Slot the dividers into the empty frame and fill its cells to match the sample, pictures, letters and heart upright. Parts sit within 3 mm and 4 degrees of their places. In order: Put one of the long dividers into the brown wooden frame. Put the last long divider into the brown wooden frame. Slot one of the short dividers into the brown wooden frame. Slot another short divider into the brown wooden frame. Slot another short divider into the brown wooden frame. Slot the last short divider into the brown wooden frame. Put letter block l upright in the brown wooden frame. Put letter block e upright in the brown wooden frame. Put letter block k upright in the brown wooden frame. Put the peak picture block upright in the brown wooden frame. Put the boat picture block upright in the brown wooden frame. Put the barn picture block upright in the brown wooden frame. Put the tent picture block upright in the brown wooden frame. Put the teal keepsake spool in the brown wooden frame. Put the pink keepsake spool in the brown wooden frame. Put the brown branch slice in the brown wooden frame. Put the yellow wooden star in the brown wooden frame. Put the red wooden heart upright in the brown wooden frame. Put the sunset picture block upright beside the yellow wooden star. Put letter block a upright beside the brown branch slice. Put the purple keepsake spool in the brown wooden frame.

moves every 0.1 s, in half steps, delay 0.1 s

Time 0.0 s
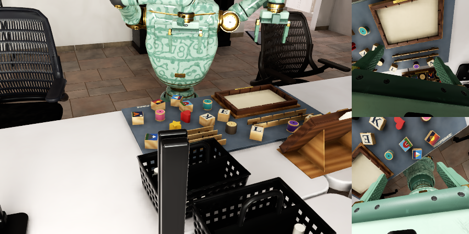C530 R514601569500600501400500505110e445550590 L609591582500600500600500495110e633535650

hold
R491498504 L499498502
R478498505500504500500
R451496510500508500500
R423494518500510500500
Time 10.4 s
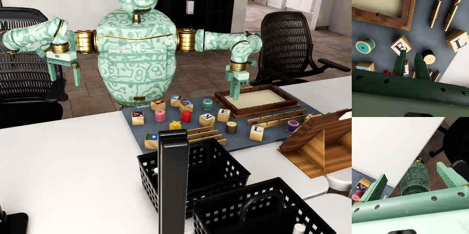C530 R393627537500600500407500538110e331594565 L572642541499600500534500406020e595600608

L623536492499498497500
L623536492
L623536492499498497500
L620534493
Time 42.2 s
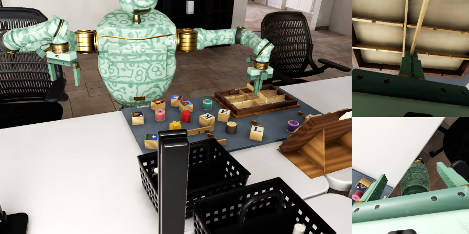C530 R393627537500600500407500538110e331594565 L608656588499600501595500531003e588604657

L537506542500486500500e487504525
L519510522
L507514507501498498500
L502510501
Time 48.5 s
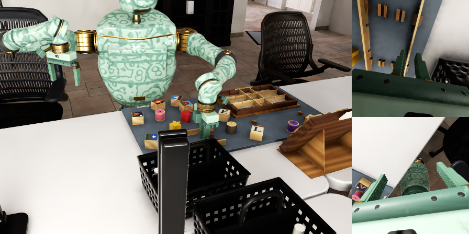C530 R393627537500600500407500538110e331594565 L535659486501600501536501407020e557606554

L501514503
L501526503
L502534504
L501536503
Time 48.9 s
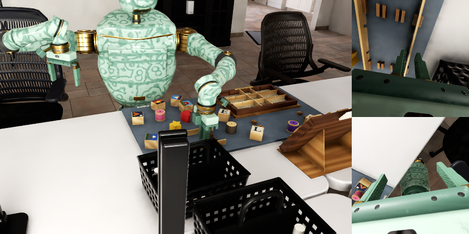C530 R393627537500600500407500538110e331594565 L535662486501600501536501407020e557608554

L502526501
L499514502500500500480
hold
hold
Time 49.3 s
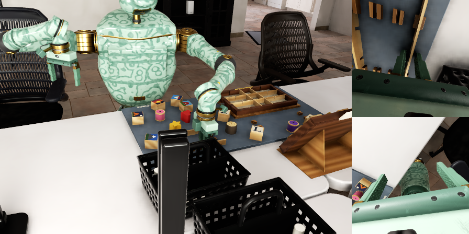C530 R393627537500600500407500538110e331594565 L535667486501600501536501407020e557611554

hold
L500496500
L500476500
L501456503
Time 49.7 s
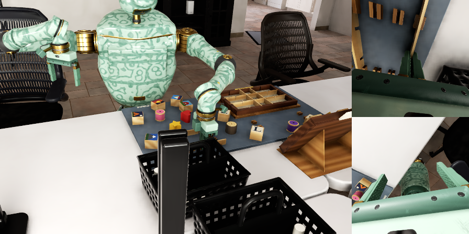C530 R393627537500600500407500538110e331594565 L535667486501600501536501407003e557611554

L508444514500494500500
L516444531500490500500
L528460560500480500500
L543478586500470500500
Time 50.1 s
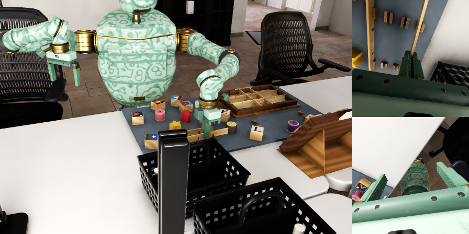C530 R393627536500600500407500538110e331594565 L537656491501600500541500409003e561605557

L553488607502458501500
L557488616502448504500
L560490623503440502500
L560490623503436502500
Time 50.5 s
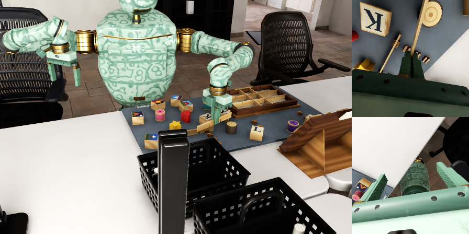C530 R393627537500600500407500538110e331594565 L548653513501600499569499427003e580602574

L560494623503436502500
L560498623503436502500
L560500623502436501500
L560504623503436499500
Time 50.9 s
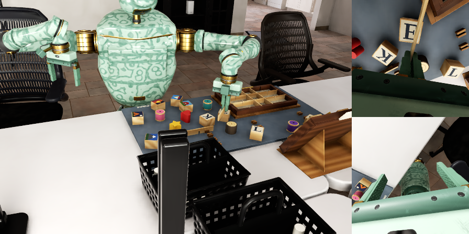C530 R393627537500600500407500538110e331594565 L561652538500600500594500466003e593600599

L558506622504436500500
L559508620503436502500
L559508620502444501500
L558510614503452499500e475518633
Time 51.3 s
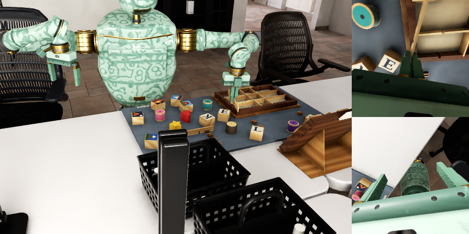C530 R393627537500600500407500538110e331594565 L574654563499600500599501511003e596602628

L548508596503462499500e470522604
L537510573503472499500e472516579
L522514544503484499500
L511518521
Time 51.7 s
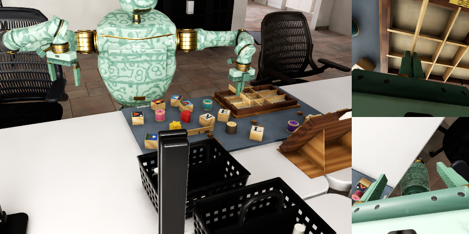C530 R393627537500600500407500538110e331594565 L583656581499600501594500535003e591606651

L503512507500498500500
hold
hold
hold
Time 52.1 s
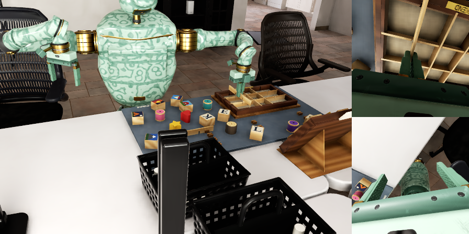C530 R393627537500600500407500538110e331594565 L584658583499600501593500537003e590606654

L500500500
L501502498
L499506497
L499508497
L500508500
L502506501
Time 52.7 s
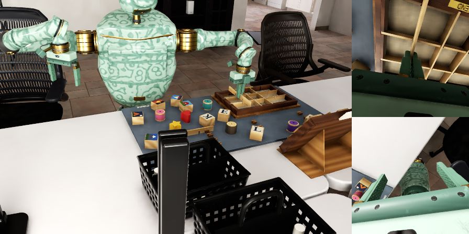C530 R393627537500600500407500538110e331594565 L584660582499600501593500537003e590606653

hold
L497500501
L496500500
L496504500
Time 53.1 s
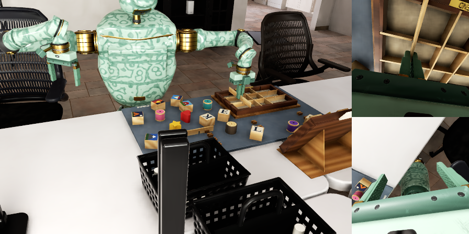C530 R393627537500600500407500538110e331594565 L584661582499600501593500537003e590606653

L500508500
L500510500
L500510500
L499512502
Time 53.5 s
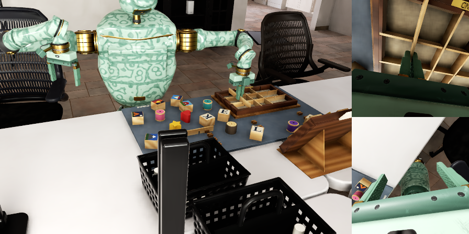C530 R393627537500600500407500538110e331594565 L584662582499600501593500537003e590607653

L499512502
L500510500
L500510500
L502510501500500500517
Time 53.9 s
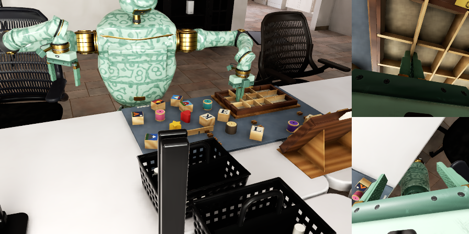C530 R393627537500600500407500538110e331594565 L584665582499600501593500537003e590607653

L502506501
L500502500
hold
hold
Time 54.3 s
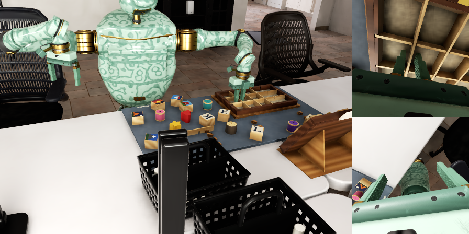C530 R393627537500600500407500538110e331594565 L584666582499600501593500537020e590607653

hold
L499478502e499504502
L499458502e499502502
L497458498500502500500
L492470490500506500500
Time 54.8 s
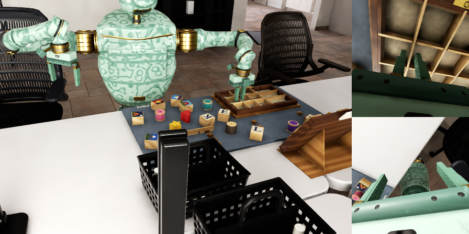C530 R393627537500600500407500538110e331594565 L584662582499600501593500537020e590607653

L476482471500514500500
L458488450500526500500
L438488426500542500500
L424488407500556500500
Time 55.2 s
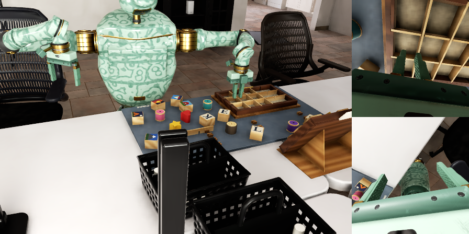C530 R393627537500600500407500538110e331594565 L579657576500600501596500526020e593605646

L416490400500564500500
L415492399499570502500
L414494396499574502500e492478355
L412496395499574502500
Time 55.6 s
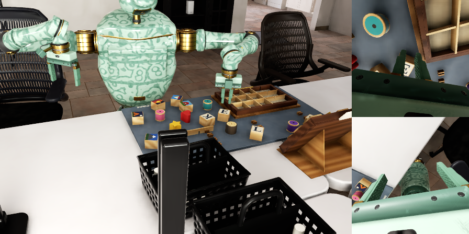C530 R393627537500600500407500538110e331594564 L562655555500600502598500482020e597602618

L414500396498572499500
L414506396497572501500
L415508395497570501500
L417510399499566502500
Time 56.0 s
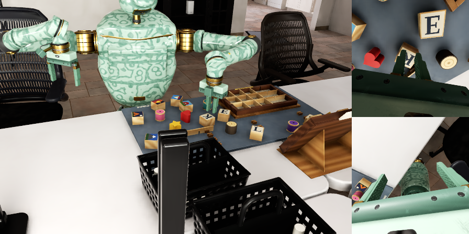C530 R393627537500600500407500538110e331594564 L541656531501600502571501429020e585599582

L425510408497554501500
L439510424497542501500
L461508449497526501500
L479506473497514501500
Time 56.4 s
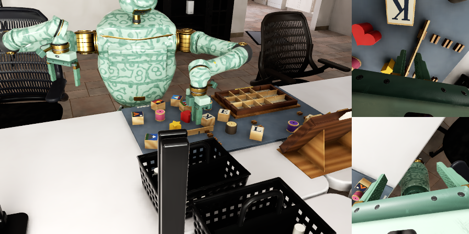C530 R393627536500600500407500538110e331594564 L528658514501600502543501410020e575602567

hold
L499500497
hold
hold
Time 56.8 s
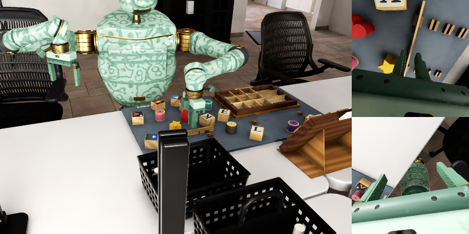C530 R393627537500600500407500538110e331594565 L525659511501600501537501407020e572603564

hold
hold
L502498501
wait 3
L501514503
L499528502
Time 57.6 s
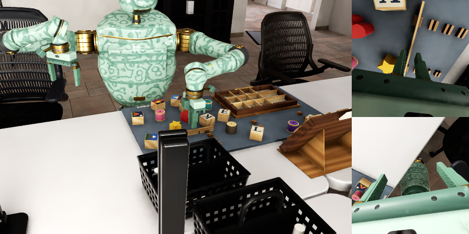C530 R393627537500600500407500538110e331594565 L525659510501600501537500407020e572603565

L499538502
L500536500
L500526500
L499514502499502502480
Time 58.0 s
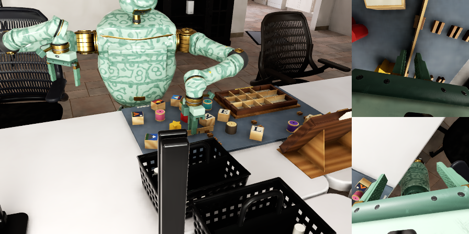C530 R393627537500600500407500538110e331594565 L525667511501600501537501407020e572607565

hold
hold
hold
L500496500
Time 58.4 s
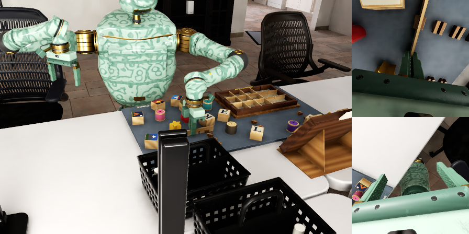C530 R393627537500600500407500538110e331594565 L525668511501600501536501407003e572608565

L500478500
L502456504
L511444512498496499500
L526446523500492500500
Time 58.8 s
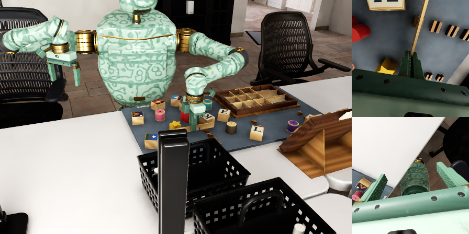C530 R393627537500600500407500538110e331594565 L525662511500600500537500407003e572606565

L549462542501486498500
L569480562501480498500
L588490579502470501500
L597490587502464501500
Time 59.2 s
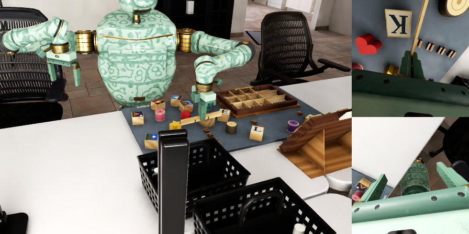C530 R393627536500600500407500538110e331594565 L537655521501600500548499412003e581601574

L600490589503456499500
L600492589503450499500
L600494589502448501500
L602496590502448501500
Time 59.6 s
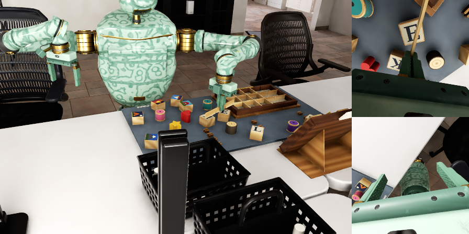C530 R393627537500600500407500538110e331594565 L558653539500600500574500432003e593600598

L602496590501448498500
L602496590501446498500
L602498590503446499500
L602502590503446499500
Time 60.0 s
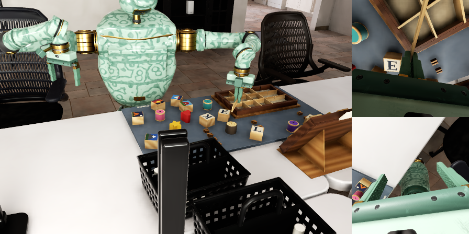C530 R393627537500600500407500538110e331594565 L579653558500600500594500465003e597602625

L603504588501446498500
L603504588501448498500e477514585
L602506590503450499500
L600506589501452498500
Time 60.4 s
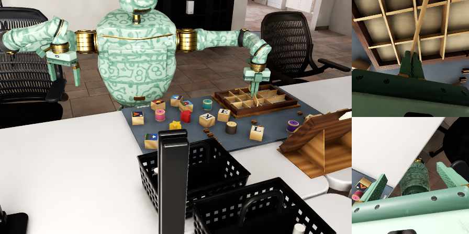C530 R393627537500600500407500538110e331594565 L600654576499600500600501502003e593604646

L600508589501458498500e477508552
L598508585501466498500e481514538
L582508573501476498500
L562506555501482498500
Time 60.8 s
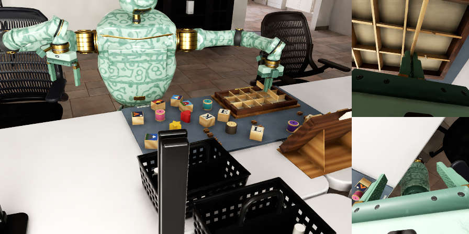C530 R393627537500600500407500538110e331594565 L620656594498600500595501530003e588607657

L538510533501490498500
L518516516501494498500
L507512504
hold
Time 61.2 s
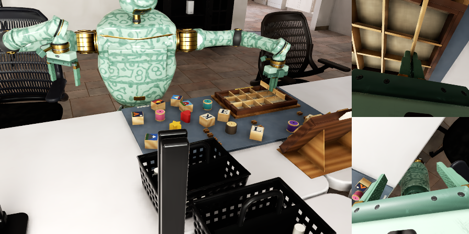C530 R393627537500600500407500538110e331594565 L627658600499600501593501537003e587607659

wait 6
L497500501
L496502500497502501500
L497506501
L499508502
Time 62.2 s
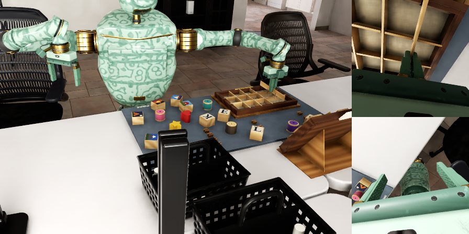C530 R393627537500600500407500538110e331594565 L627659600499600500593501536003e587607659

L499510502
L502506501
hold
L500500500
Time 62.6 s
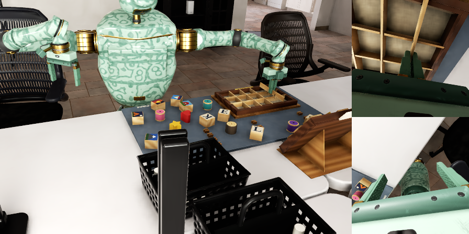C530 R393627537500600500407500538110e331594565 L627661600499600500593501536003e587608660

L494500499
L494504499
L497508501
L500510500
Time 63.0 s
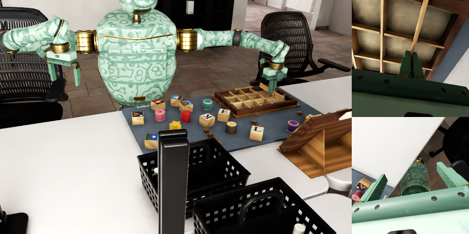C530 R394627537500600500407500538110e331594565 L627661600499600500593501536003e587608660

L500512500e501508498
L500512500e501508498
L499512502e500504500
L499512502e498508499
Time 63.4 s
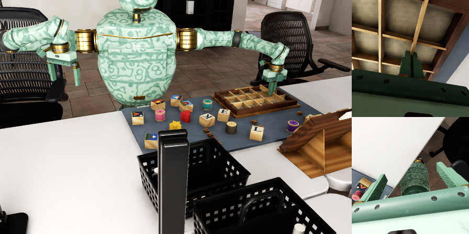C530 R393626537500600500407500538110e331593565 L627663600499600500593501536003e587609660

Re500506496 L500510500e500506500
L500510500500500500517
L501504503
hold
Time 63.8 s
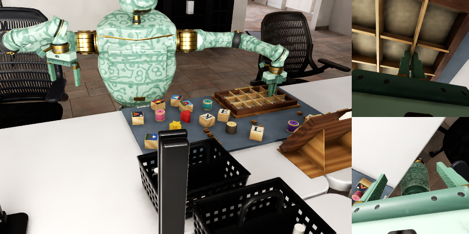C530 R393626536500600500407500538110e331594565 L627666599499600500593501536020e587610660

hold
hold
hold
hold
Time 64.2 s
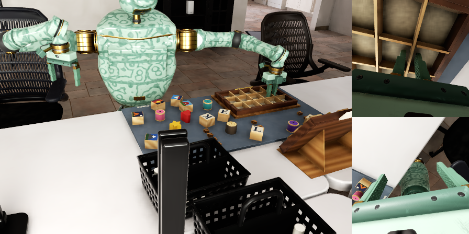C530 R393627537500600500407500538110e331594565 L627666600499600500593501536020e587610660

L500478500
L498456499
L495446492
L491450480500500500540
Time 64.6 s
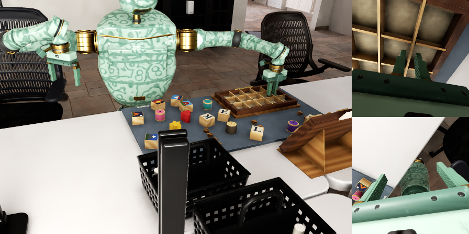C530 R393627537500600500407500538110e331594565 L627662600499600500593501536020e587608660

L482466453502500501540e516490470
L470482427502500501528e523490456
L459490399e529488435
L452490385e530488422
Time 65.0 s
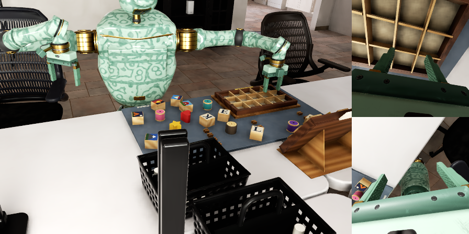C530 R393627537500600500407500538110e331594565 L623654590499600500593501536066e590606654

L450492377499500502500
L450490377
L449496378
L450498377
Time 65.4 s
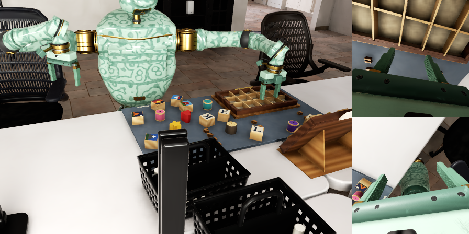C530 R393627537500600500407500538110e331594565 L613652565499600501593501536066e596603635

L450502377498490499500
L450504377498476499500
L450508377498452499500e482488382
L452512378500428500500e470482382
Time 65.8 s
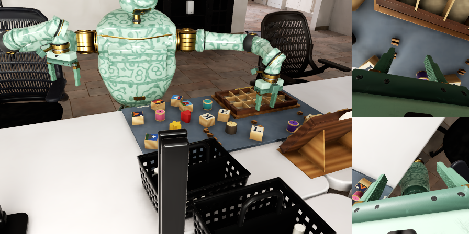C530 R393627537500600500407500538110e331594565 L602653539499600501590500544066e596601610

L455510387498414499500e464488392
L461510400499414497500e458496401
L473508426499432497500e464496430
L484504454497456498500
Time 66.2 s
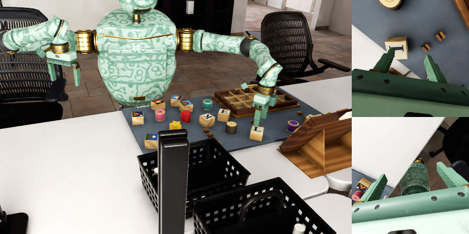C530 R393627537500600500407500538110e331594565 L592655515500600502552499585066e588599586

L496500481497478498500
L500498496
hold
hold
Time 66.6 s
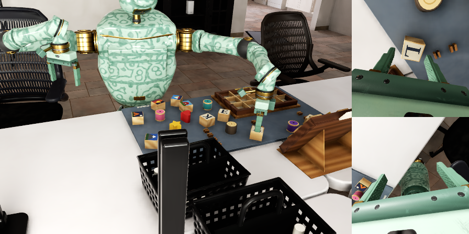C530 R393627537500600500407500538110e331594565 L590656508501600501533499594066e584598580

hold
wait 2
L501498503
hold
hold
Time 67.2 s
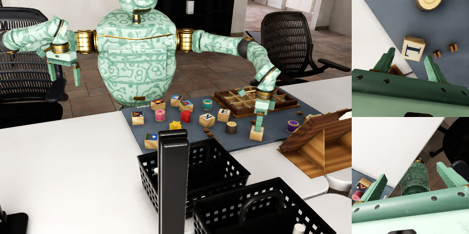C530 R393627537500600500407500538110e331594565 L590656509501600501533499594066e585598580

hold
L500510504
L500520507
L500528507
L499526506
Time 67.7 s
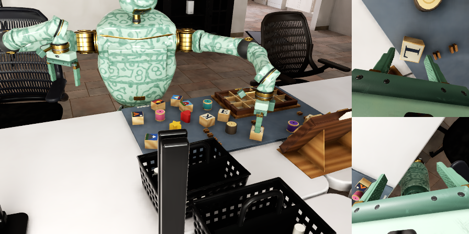C530 R393627537500600500407500538110e331594565 L590658509501600501533499594066e585600581

L498518503
L499508502500500500460
L501504503500500500460
L502500501500500500460
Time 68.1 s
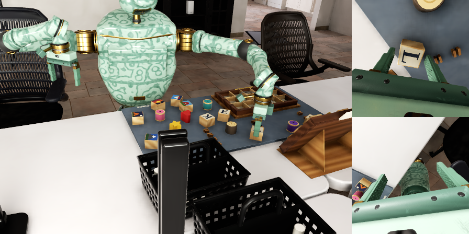C530 R393627537500600500407500538110e331594565 L590662510501600501534499594054e585601581

L502500501500500500490
L501496503500500500490
L501478506500502500490
L503456511500508500500
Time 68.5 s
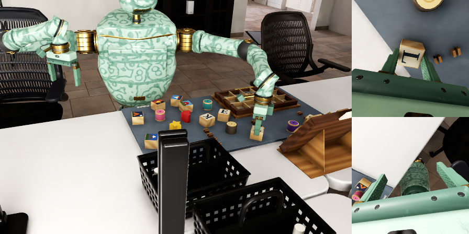C530 R393627536500600500407500538110e331594565 L590661510501600501534499594047e586600582

L509438531500526500500
L519432557500546500500
L530448587502570501500
L537470611502586501500
